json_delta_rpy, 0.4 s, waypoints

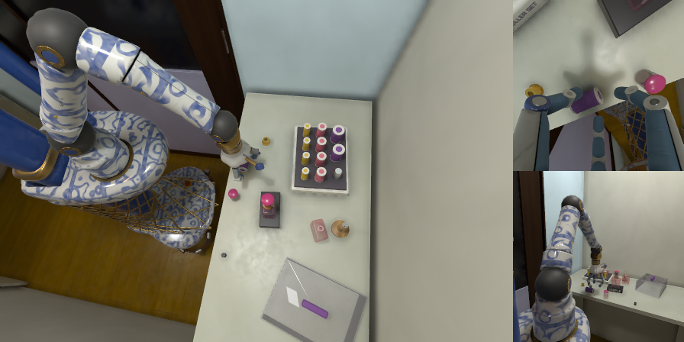R 507 -17 66, 3 0 -100, -90 -43 -3, 54, tips 0 -35 147, 30 18 147, -30 17 147. Base. Camera 644 -327 831, -11 35 -93, 99 3 -10

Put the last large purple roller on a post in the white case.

{"arm": {"position": {"x": -8.6, "y": 1.2, "z": -10.7}, "rotation": {"roll": -0.3, "pitch": 1.1, "yaw": -3.0}, "thumb": {"thumb_x": 0.0, "thumb_y": -0.1, "thumb_z": 0.0}, "index": {"index_x": 0.3, "index_y": 0.3, "index_z": 0.1}, "middle": {"middle_x": 0.2, "middle_y": -0.2, "middle_z": -0.1}}, "base": {"forward": 0.2, "left": 0.0, "turn_left": 0.0}}
